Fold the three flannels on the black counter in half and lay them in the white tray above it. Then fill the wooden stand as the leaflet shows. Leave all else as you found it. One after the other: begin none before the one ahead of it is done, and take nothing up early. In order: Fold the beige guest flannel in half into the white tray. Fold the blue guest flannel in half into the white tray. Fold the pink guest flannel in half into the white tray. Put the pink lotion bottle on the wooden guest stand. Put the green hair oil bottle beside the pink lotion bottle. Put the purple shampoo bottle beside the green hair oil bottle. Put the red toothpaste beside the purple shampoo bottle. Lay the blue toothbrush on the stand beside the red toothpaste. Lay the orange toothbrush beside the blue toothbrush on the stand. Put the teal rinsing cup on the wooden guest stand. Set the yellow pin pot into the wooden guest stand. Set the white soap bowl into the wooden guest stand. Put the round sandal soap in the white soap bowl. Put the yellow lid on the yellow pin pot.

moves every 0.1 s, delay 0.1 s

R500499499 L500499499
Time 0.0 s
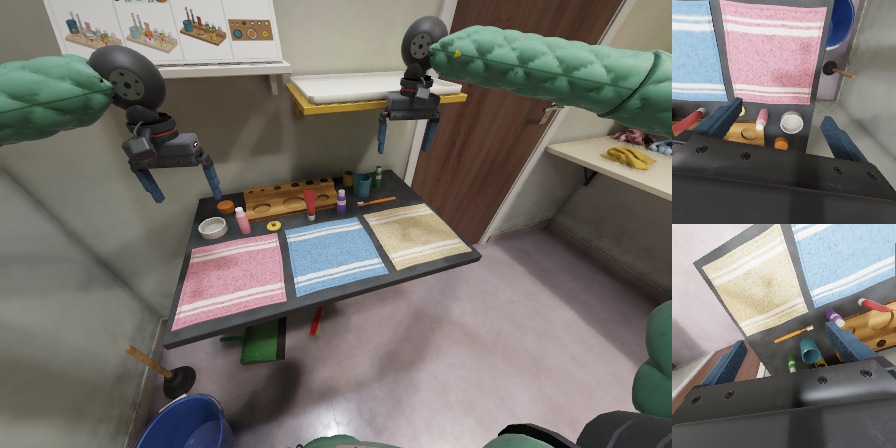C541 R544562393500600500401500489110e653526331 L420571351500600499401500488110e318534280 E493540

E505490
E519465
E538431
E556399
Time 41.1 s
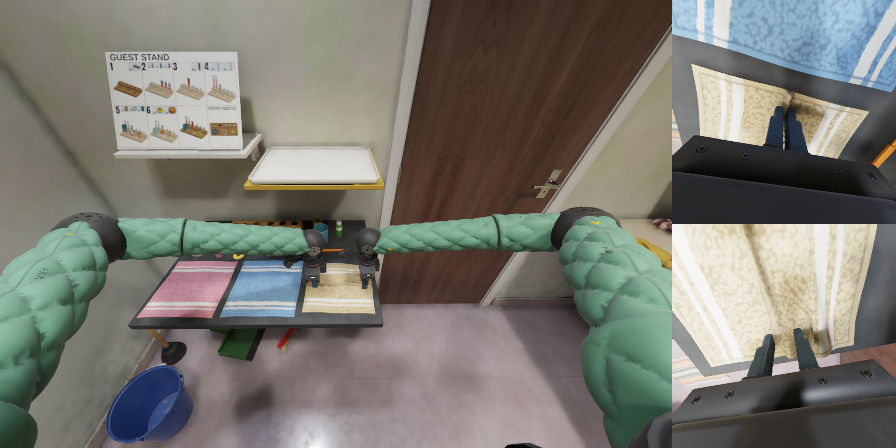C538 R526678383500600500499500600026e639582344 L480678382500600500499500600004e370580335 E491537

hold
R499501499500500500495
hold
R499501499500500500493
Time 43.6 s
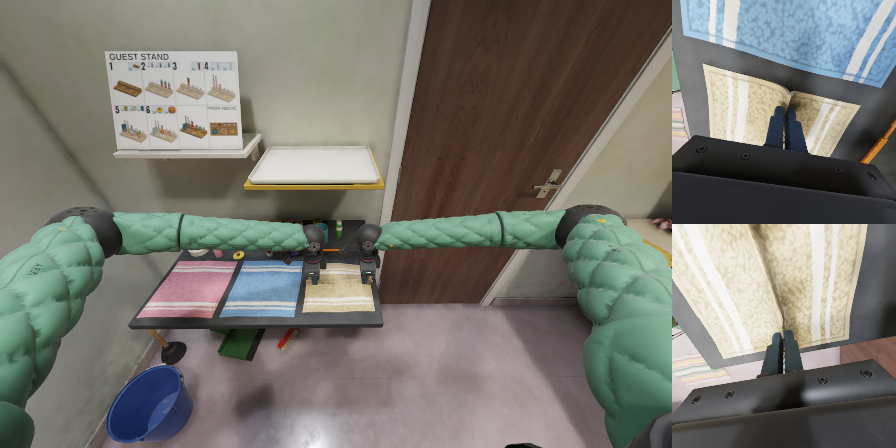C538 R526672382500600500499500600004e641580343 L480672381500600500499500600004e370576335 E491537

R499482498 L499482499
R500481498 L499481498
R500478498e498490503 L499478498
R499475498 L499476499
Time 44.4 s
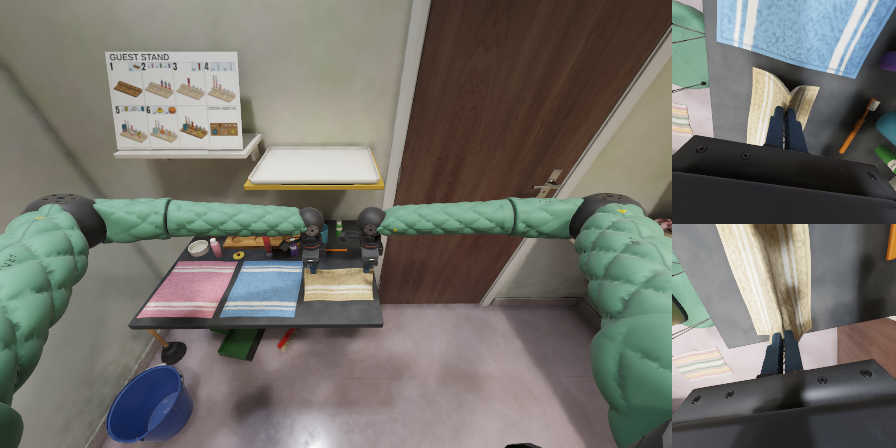C538 R526655382500600500499500600004e643572342 L480656381500600500499500600004e367567334 E491537

R499467497 L499468497
R499463496e499485502 L498463496
R499460495500500499500e500483502 L498459495
R498456495e498482503 L498456495
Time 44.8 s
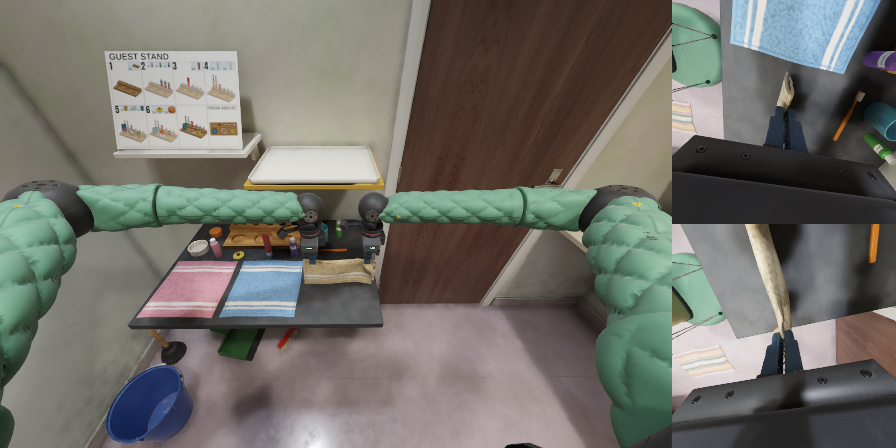C538 R526643380500600500499500600004e645566342 L480643380500600500499500600004e365560334 E491537

R498456494e499485502 L499456494
R498454494e498484502 L499454495
R498454494 L499455494
R498454495 L498455494
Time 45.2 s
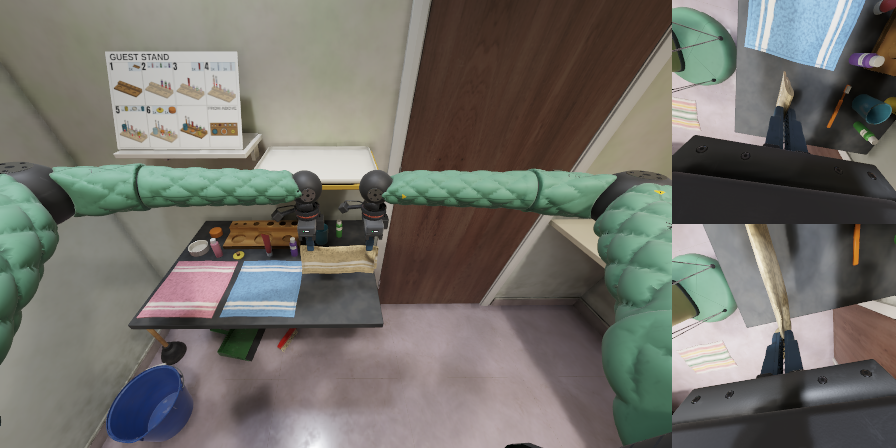C538 R526625379500600500499500600004e646559341 L480625378500600500499500600004e363550332 E491537

R498460494 L498460494
R498464495e497486502 L498464496e500483498
R499475496e497489502 L499475497e503488500
R499482498 L499482497
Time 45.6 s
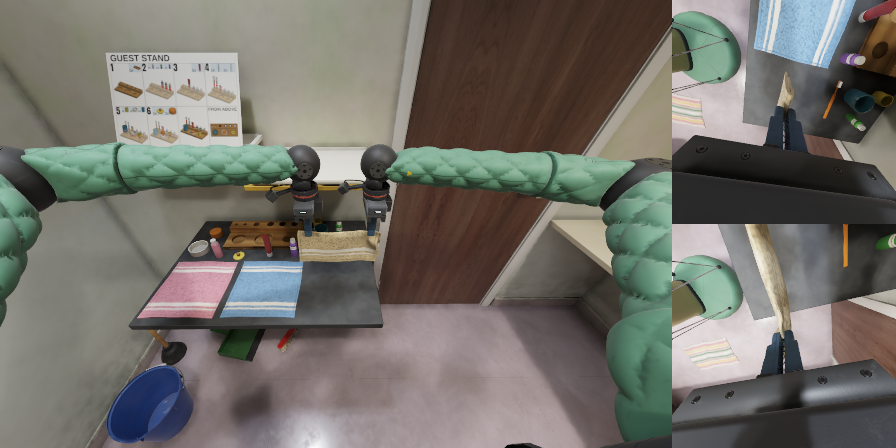C538 R525608377500600500499500600004e646552341 L479608377500600500499500600004e362542331 E491537

L499491498
R499496499
hold
hold
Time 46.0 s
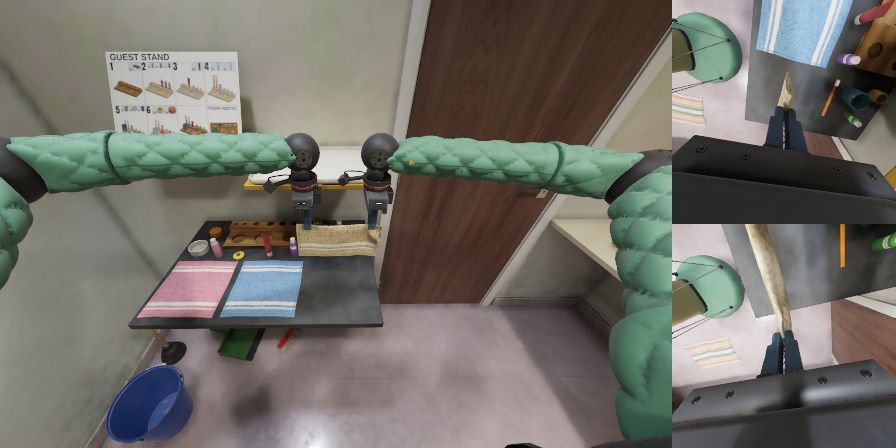C538 R525604377500600500499500600004e646549341 L479603376500600500499500600004e362539330 E491537

hold
hold
hold
hold
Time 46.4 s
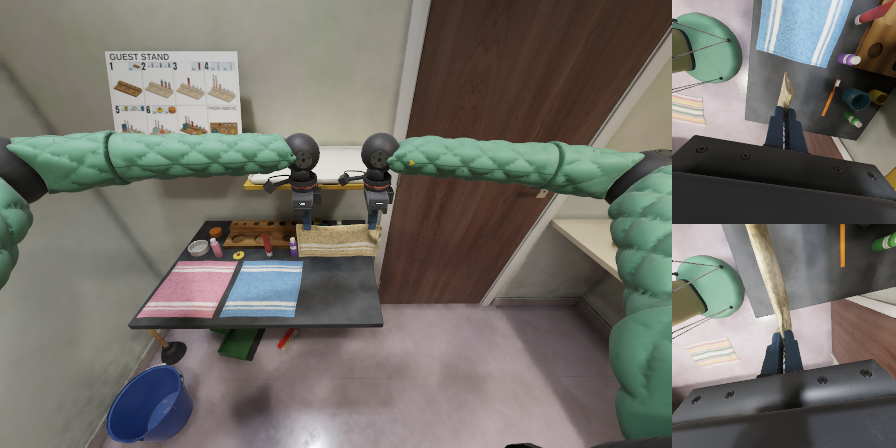C538 R525604377500600500499500600004e646549341 L479604376500600500499500600004e362539330 E491537

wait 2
R498493499 L499494498500499500500
R498487499500499500500 L499487497
R498476500500497500500 L499476496500497500500
R498467500500496500500 L499467494500496500500
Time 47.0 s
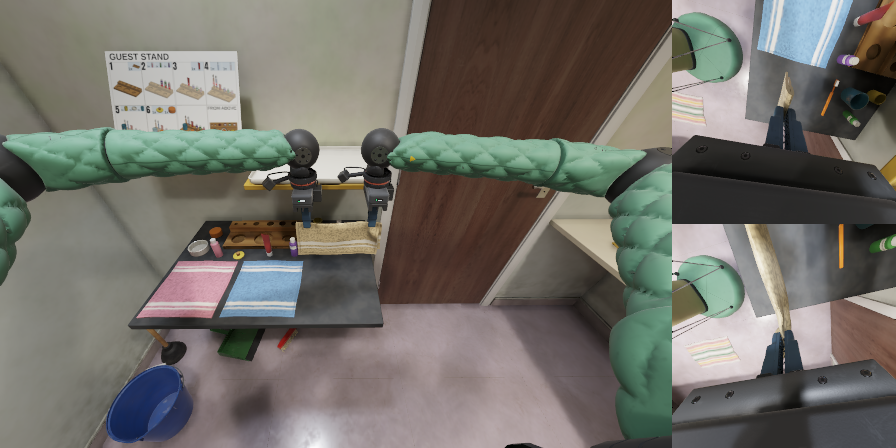C538 R525600377500600500498500600004e646548341 L479600376500600500498500600004e362538330 E491537

R498458501500495500500 L499457493500495500500e503481498
R498451502501494500500 L499451493500494500500e501477496
R498450502500494500500 L499450493500494500500e502477496
R497449502500494500500 L499450493500494500500e503478496
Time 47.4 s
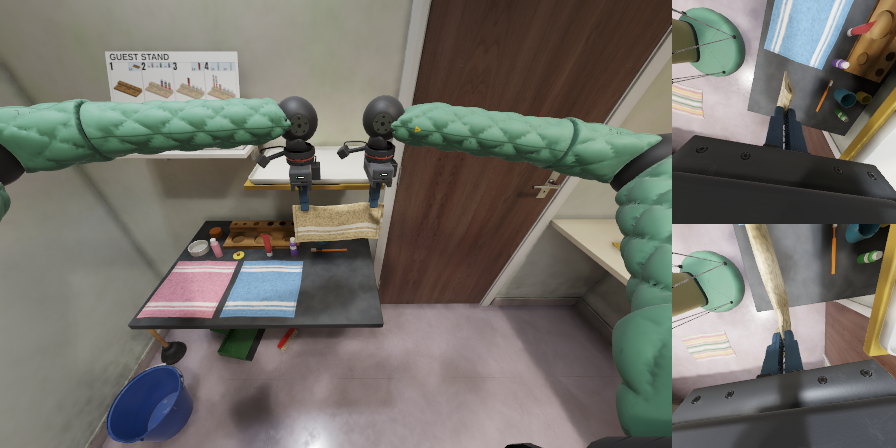C538 R525583378500600500491500600004e645542341 L479583374500600500490500600004e362529328 E491537

R497450502500494499500 L499450493500494500500
R497451503500494499500e489480505 L499451493500494500500
R496455506500492500500e487482506 L499456494500493500500
R495460510500490500500e487486507 L500460495500491499500
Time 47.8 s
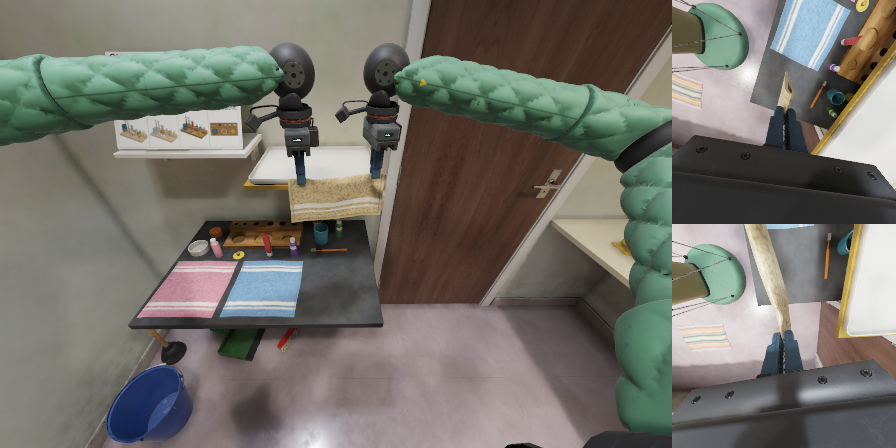C538 R524563380500600500482500598004e642533342 L479563372500600500482500598004e362519325 E491537

R494467515500488500500 L500467498501488499500
R493474520500486499500 L501474500501485499500
R491480525500484499500e480484510 L502479502501483498500
R490483528501483499500e479481509 L502483503501483498500
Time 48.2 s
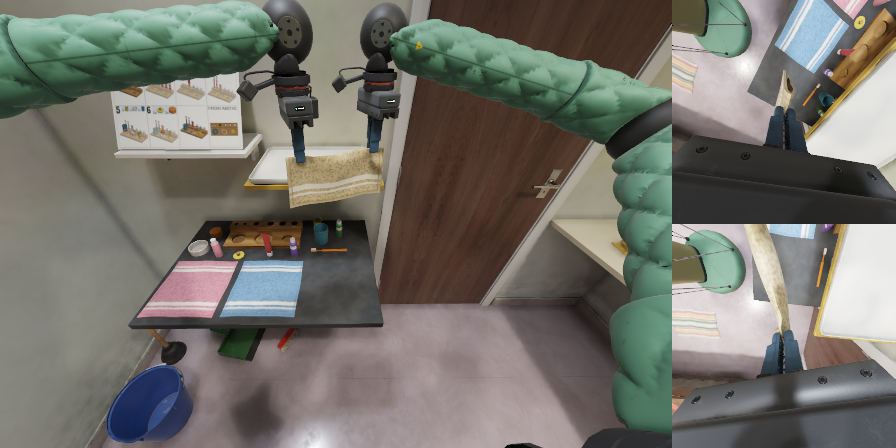C538 R522550388500600499464501593004e636527345 L480550371501600501464499593004e363511323 E491537

R490484529502483500500e479490511 L502486505501483498500
R490487530501482500500e476499515 L503487507501482498500
R489491532501483500500e475502516 L504490511502483499500
R487494535502483500500e473503517 L505494515503483499500
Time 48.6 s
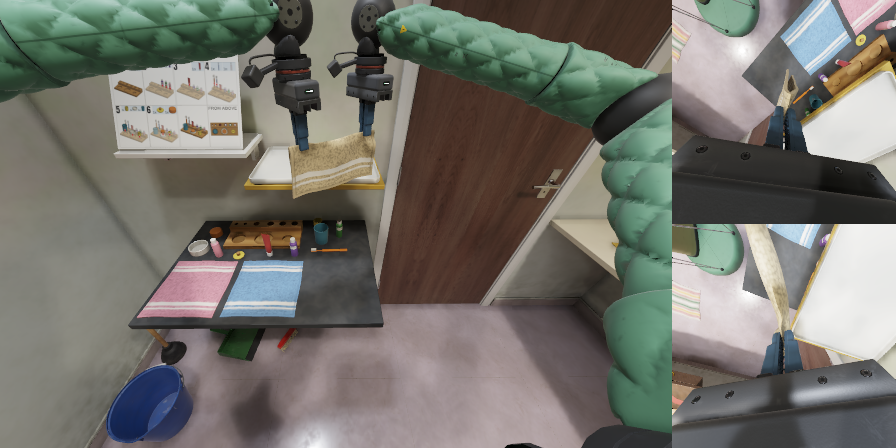C538 R518545401501600500442500581004e629521348 L481545375503600503442500581004e365506322 E491537

R486497537503483501500e473505517 L506497518504483499500
R485498538503483501500e472505517 L505498520504483499500
R485499539503482501500 L505499521504482499500
R485499538503483501500 L506500521504483499500
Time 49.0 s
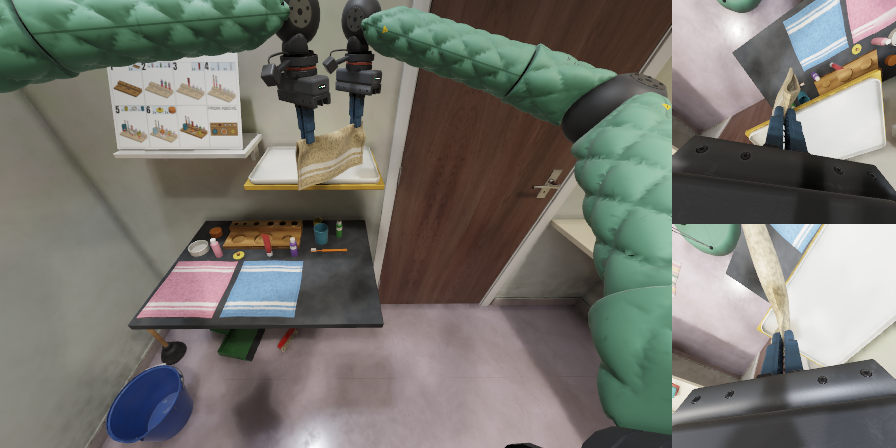C538 R513544417499600503423497564004e620522353 L484544383503600508424497564004e369503323 E491537

R485500539503483501500 L507500523505483500500e518497509
R484501540503483502500 L507500525505483501500e521495510
R484502539503483503500 L507501527505483501500e524497512
R483503540503483503500 L508502530505483502500e527498514
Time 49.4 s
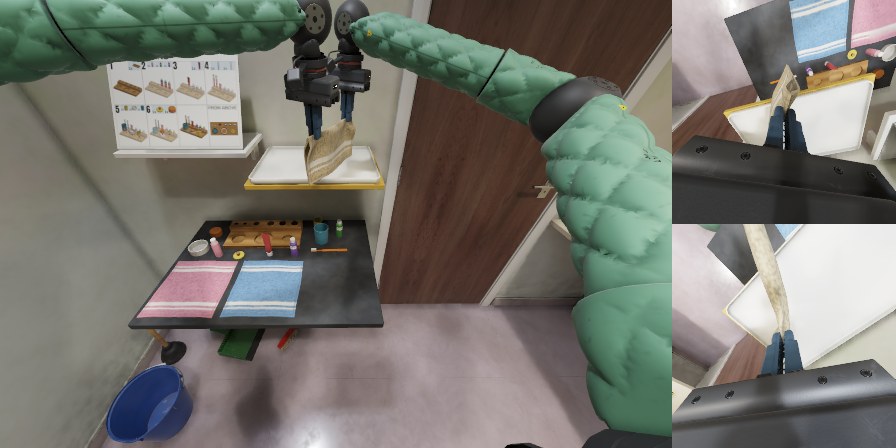C538 R507545434496600505410494543004e609523358 L487545393499599514410493543004e376500325 E491537

R483504540503483503500 L508504532505483503500e530500516
R483504540503483504500 L508504533505484503500e532501517
R483507540503484505500 L508507534504484503500e535503518
R483510540502485505500 L508509534504485504500e538505519
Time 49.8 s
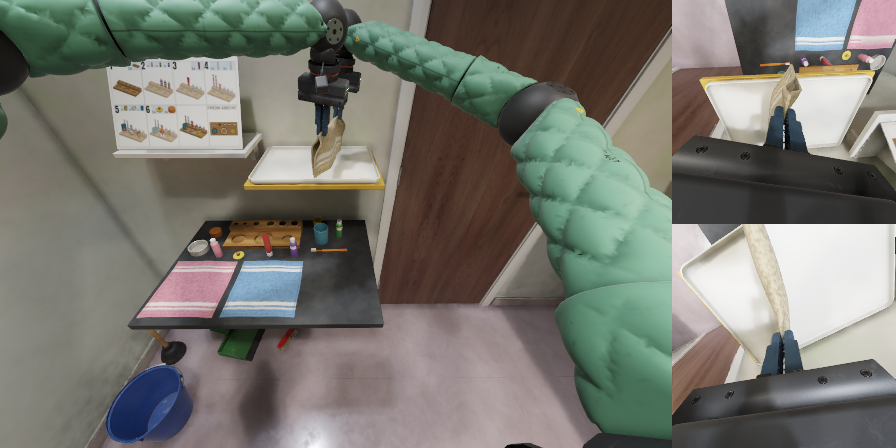C538 R500547452489599506403488520004e597526363 L491547408491598519403488520004e386497329 E491537

R486512536502487505500 L506511532504487505500e537508519
R488512531502489505500 L504512528503490505500e534510517
R491509522502493504500 L503509520502493503500
R494504512502496502500 L502505512502495502500
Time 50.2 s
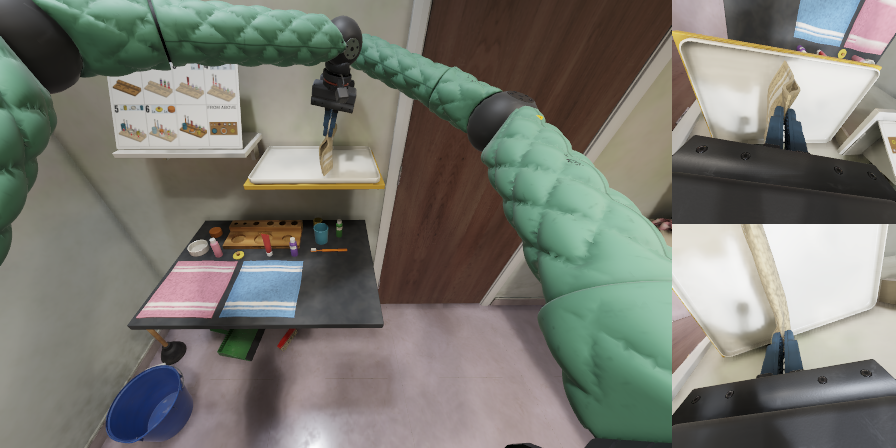C538 R495552467481598504402481502004e584529367 L494552421482596520402481503004e399497334 E491537

R497500504501498501500 L500500504
hold
L499498498500500500500
L499499498
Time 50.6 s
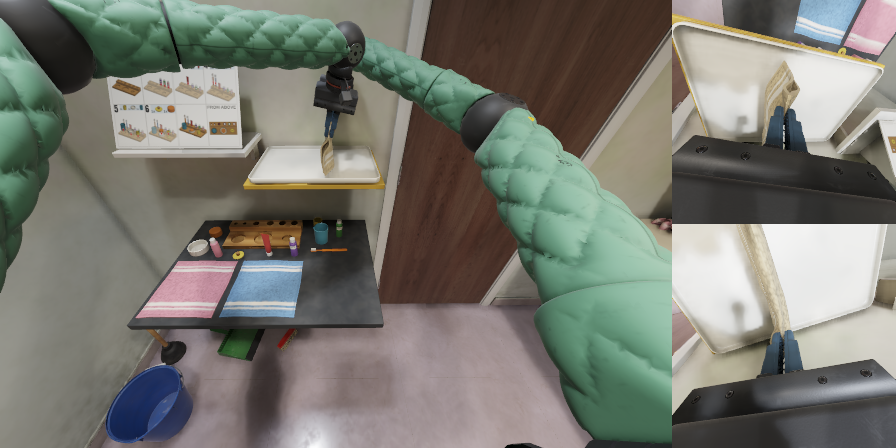C538 R494553469479598505402479499004e581531368 L494553423480596521402479499004e403498335 E491537

hold
hold
hold
hold
